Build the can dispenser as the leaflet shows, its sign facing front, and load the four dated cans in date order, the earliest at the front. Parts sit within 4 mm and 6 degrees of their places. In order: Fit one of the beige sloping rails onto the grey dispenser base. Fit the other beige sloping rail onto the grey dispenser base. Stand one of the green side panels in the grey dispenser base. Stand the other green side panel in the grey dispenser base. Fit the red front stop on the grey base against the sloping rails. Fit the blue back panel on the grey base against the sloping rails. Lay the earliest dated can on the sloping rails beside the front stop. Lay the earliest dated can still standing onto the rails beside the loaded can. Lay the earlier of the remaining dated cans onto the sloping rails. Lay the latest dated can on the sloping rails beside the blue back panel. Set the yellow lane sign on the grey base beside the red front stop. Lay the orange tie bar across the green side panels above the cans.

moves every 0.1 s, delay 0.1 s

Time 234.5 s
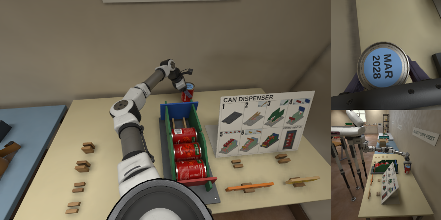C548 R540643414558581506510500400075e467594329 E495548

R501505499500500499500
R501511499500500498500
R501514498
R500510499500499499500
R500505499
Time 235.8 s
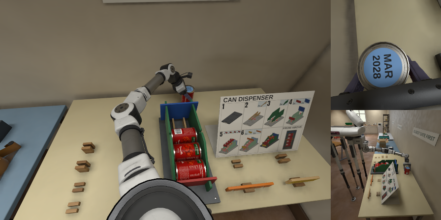C548 R540648414559580507510501401075e467597329 E495548

R500501500
R500499500500500498500
R500499500501500495500
R499499500501500491500
R499500500501500487500
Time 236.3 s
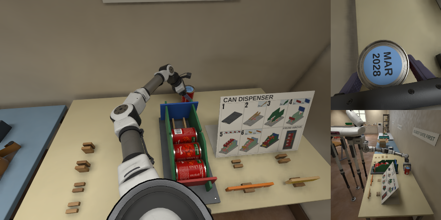C548 R540649414563578507510501401088e467598328 E495548

R499499500501500483500
R499500500502500482500
R498501500502500482500
R498501500502500482500
R498502500502500482500
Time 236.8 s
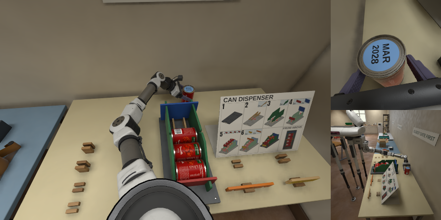C548 R540648414580559509510500401088e465609323 E495548

R498502500502500482500
R498502500502500482500
R498502500502500483500
R498502500502500485500
R498501500501500489500
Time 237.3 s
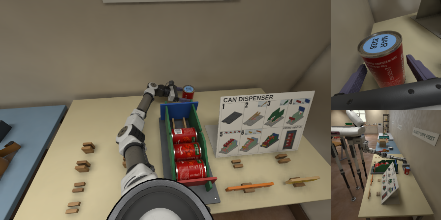C548 R539649414595529510510500401088e468619320 E495548

R499500500500500494500
hold
hold
R500501500500500500500
hold
hold
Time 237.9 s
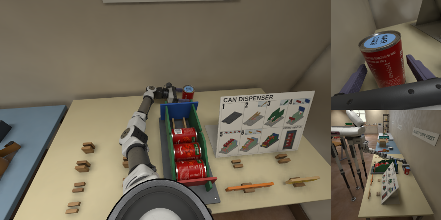C548 R538650414597521510510500401088e471622320 E495548

R502499499
R504499499500500499500
hold
hold
R500499500
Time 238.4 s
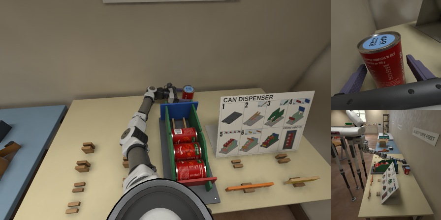C548 R540650413597520510510500401088e471622319 E495548

hold
hold
R500500500500500500460
R500500500500500500460
R500500500500500500460
R500500500500500500460
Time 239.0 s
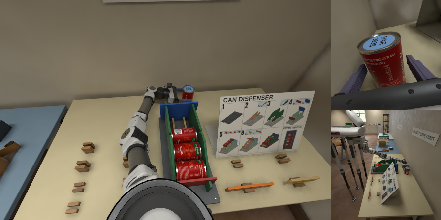C548 R540649413597520510510500401087e471622319 E495548

R500500500500501500490
R500500500500501500490
R500494500500500501490
R500482500500499503500
R500467499501499507500
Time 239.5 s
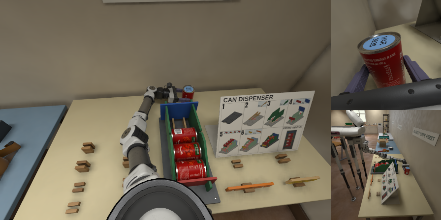C548 R540649413597521509510500400074e471622320 E495548

R498456498501499512500
R497453496500499517500
R497455494500498518500
R497459491500498518500
R496463489500498518500
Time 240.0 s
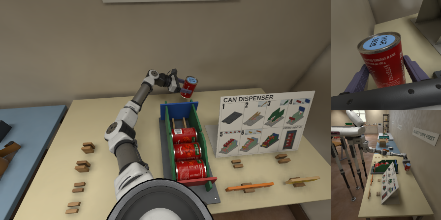C548 R539630412590543512512503401074e459610319 E495548

R495466487500498519500
R495469484500499519500
R495472482500499518500
R495475480500498518500
R494478478501498518500
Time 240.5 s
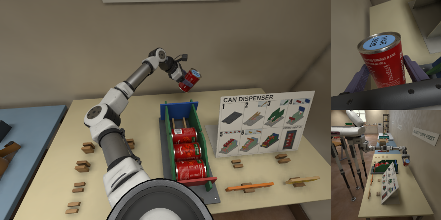C548 R537615406573567514514507401074e450589320 E495548

R493481475500498519500
R492483473500499519500
R492487471500498519500
R491490469500498518500
R491493466500498518500
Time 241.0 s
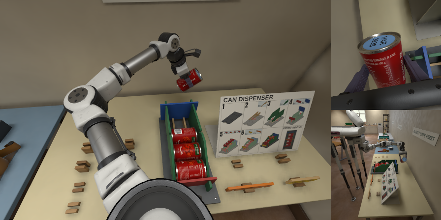C548 R533605393543589517514512402074e446569318 E495548

R491495464500499519500
R491498462500498519500
R491501459500498519500
R490505457500498519500
R490507455499498519500e505484497
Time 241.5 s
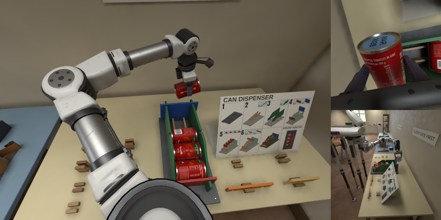C548 R528604374511598519513517402074e446552314 E495548

R489510453499498519500e505494501
R491511457500499517500e506494502
R492509464500499513500
R495506476499499509500
R498502488
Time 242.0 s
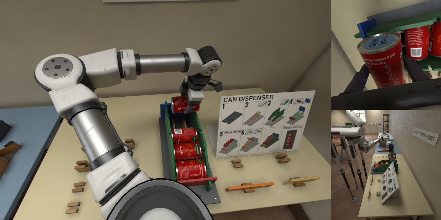C548 R523609353482596519510521403074e448545313 E495548

hold
hold
R498504503
R496511505
R496519506
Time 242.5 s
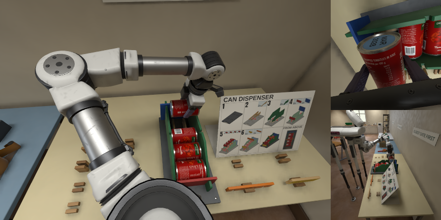C548 R522610351478596518510521403074e449545314 E495548

R498524505
R500530505
R500533505
R500532505
R499527504500499501500
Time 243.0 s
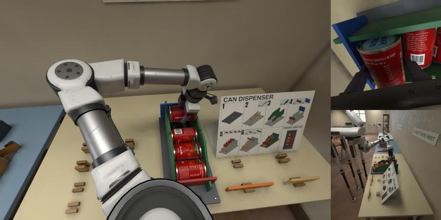C548 R521624353478596518509520403074e449551316 E495548

R500515502
hold
R500498500
hold
hold
hold
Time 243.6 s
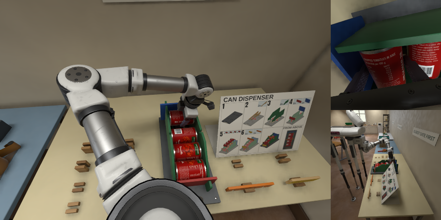C548 R521632354477596518510520403074e450555318 E495548

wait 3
R500506500501501499500
R500513501
R499516501
R500513501500500499500
R500507501
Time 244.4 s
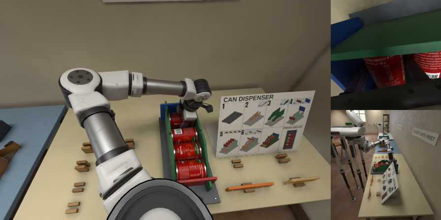C548 R521637355478596519509521403074e450557319 E495548

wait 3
R500500499500500500510
hold
R500495499
R500485497
R501474496
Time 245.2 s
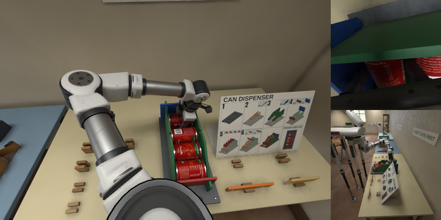C548 R521638355479596518510520403074e449558319 E495548

R501468495
R500467495
R500469495500501501491
R500470496
R501471497500500500500
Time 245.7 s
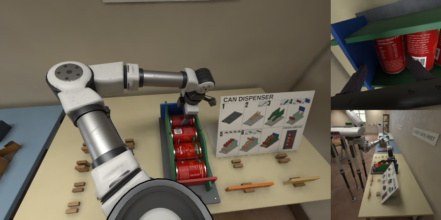C548 R521623353479596518509521403084e448550316 E495548

R500477499
R500488500
hold
hold
hold
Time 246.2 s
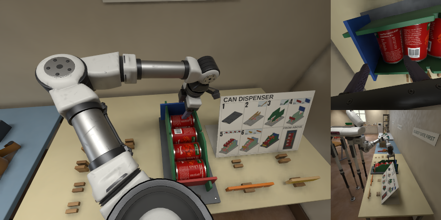C548 R521614352479596518509521403075e448546314 E495548

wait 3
B499500500
B492500500
B479500500
B464500500
B450500500
B441500500
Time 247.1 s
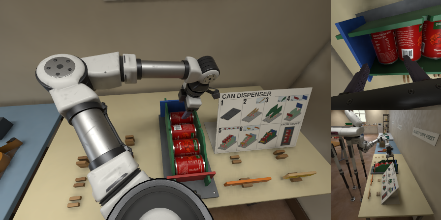C548 R521615352479596518509520403075e448546311 E495548

B436501500
B437501500
B442501500
B451500501
R500501501 B464500501
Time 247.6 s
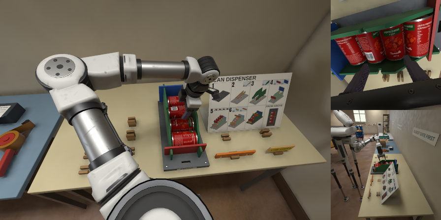C548 R521614352479596519509521403075e448546314 E495548

B479500500
hold
hold
hold
hold
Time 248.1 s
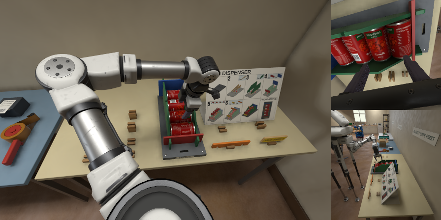C548 R521614352479596519509521403075e448546314 E495548

hold
hold
hold
R513503498499500499460
R528507496499500499460
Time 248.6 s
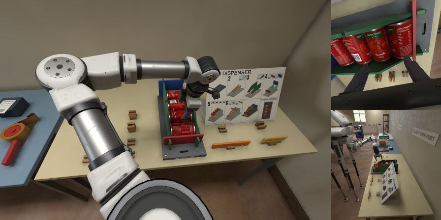C548 R521614352479596518509521403075e448546314 E495548

R544511494498500498460
R553513494498500497500
R558514493497501497468
R558514492497501497500
R558514492497500497500
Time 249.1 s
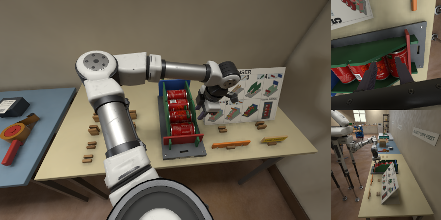C548 R542620350483597515510517402035e465549325 E495548

R558513492498500496500
R558513493498501496500
R557514492498501496500
R557514492497500497500
R558514492497500497500
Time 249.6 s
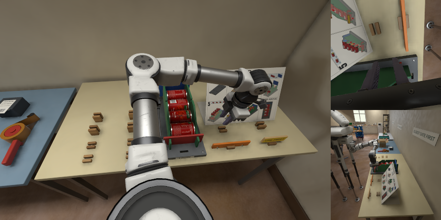C548 R569626346487599511510512401029e489556334 E495548

R558513493498500497500
R558513493498501496500
R558513492498501496500
R558514492497501496500
R558514492497500496500
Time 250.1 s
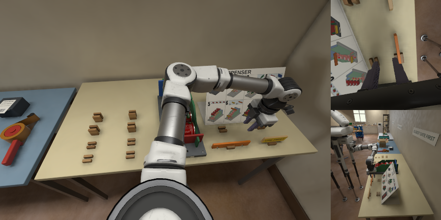C548 R601634342493600506510507401029e515564335 E495548

R557513493498500497500
R557513493498500497500
R556513493498501496500
R547511494498500496500
R535508496499500497500
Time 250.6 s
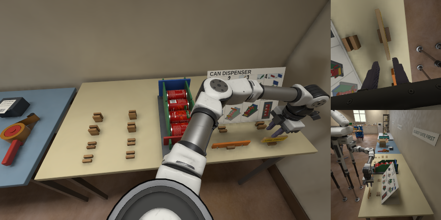C548 R629641338497600501510501400029e542572328 E495548

R519504498
R507501500
hold
hold
R500500500
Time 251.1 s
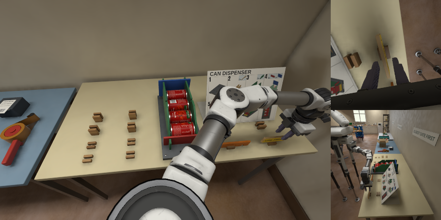C548 R639643337500600500510500400029e550575323 E495548

R500505501
R499513504
R498521505
R499525504501500500500
R499524502
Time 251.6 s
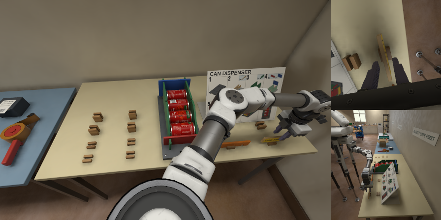C548 R639647338500600500509500400029e550577323 E495548

R500520500
R500513500
hold
R500501500
hold
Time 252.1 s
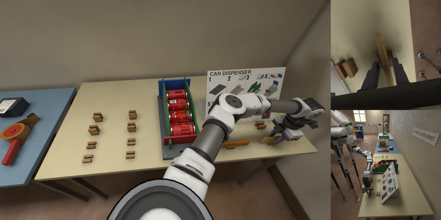C548 R638656338500600501509501400029e551581322 E495548

hold
R500500500500500500470
hold
hold
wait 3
R500498500
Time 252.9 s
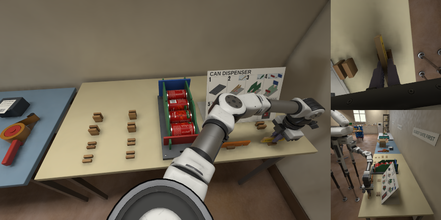C548 R638656338500600501509501400008e551581322 E495548

R500487500
R498474500
R488465499
R474465497
R459473496
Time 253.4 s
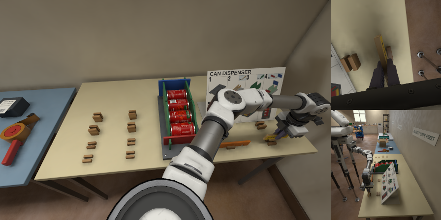C548 R637647338500600501509501400008e548576324 E495548

R449483494e448487523
R444490493e443493521
R444493493e446492516
R444493494e445491512
R443494493
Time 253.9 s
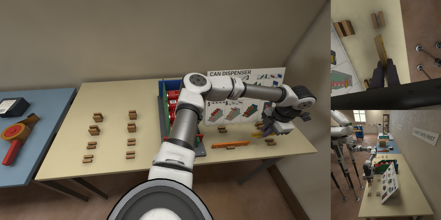C548 R616639335501600502509501400008e523570334 E495548

R443493493
R443494493
R443494493499500501500
R443494493
R443493494
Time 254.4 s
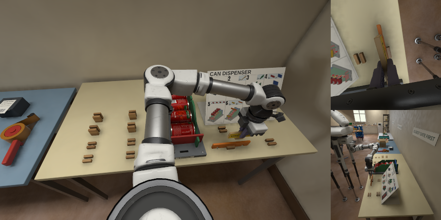C548 R584635331501600501509501400008e495565336 E495548

R443493494
R443493493
R443493493
R443493493
R444494493
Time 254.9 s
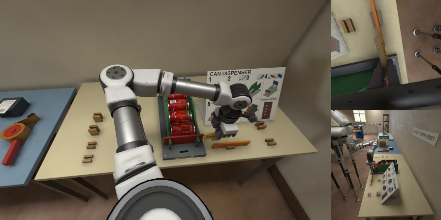C548 R556631328501600501509501400008e466561329 E495548

R444496493e447502466
R445501494e450504463
R453514495
R465527496
R481532498
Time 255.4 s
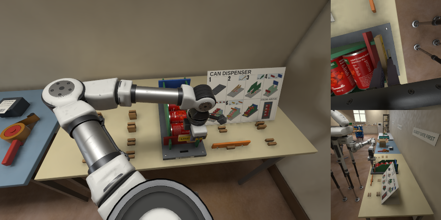C548 R529631325501600500509500400008e440562312 E495548

R494530500
R499527500
R500524500
R500515500
hold
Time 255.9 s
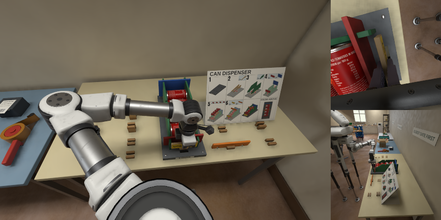C548 R524646324501600500509500400008e436569310 E495548

hold
hold
R502502497
R504505495
R503508496
R502509498
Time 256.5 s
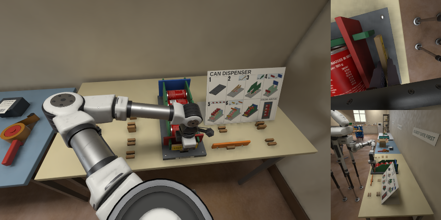C548 R525648323501600500509500400008e437570311 E495548

R500511500
R500511500
R500511500
R500509500
R500506500
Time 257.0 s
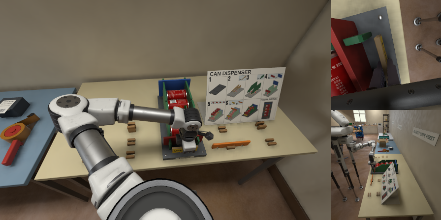C548 R525653322501600500509500400008e438573312 E495548

hold
hold
R500502500500500500530
hold
hold
hold
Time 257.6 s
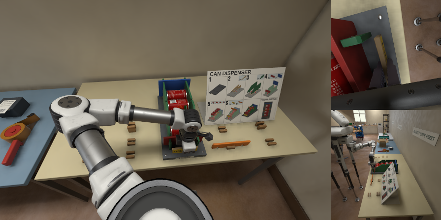C548 R525654323501600500509500400008e438573312 E495548

R500502500
hold
hold
hold
R500493500
R500479500
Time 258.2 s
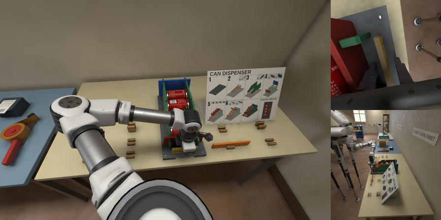C548 R525655322501600500509500400038e438574312 E495548

R500465500
R500456500
R500455509501500500500e497480494
R498459524
R496468541502500500500
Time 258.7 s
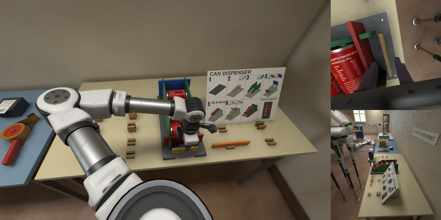C548 R525638324501600501509501400038e437565310 E495548

R496478553
R495485558502500501500
R495488559502500501500
R495489559503500500500
R495490560503500500500
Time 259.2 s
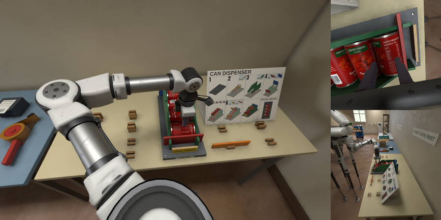C548 R523627349500600504509504401038e440560312 E495548

R495490560
R495490560503500500500
R495489560503500500500
R495489559503500501500
R495491553503500501500
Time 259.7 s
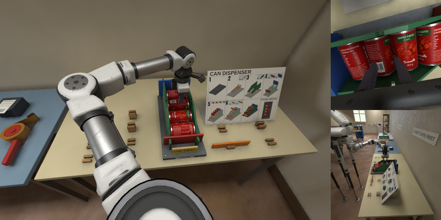C548 R520621379500600507510507401038e449560319 E495548

R496494544
R497496529
R499498514
hold
hold
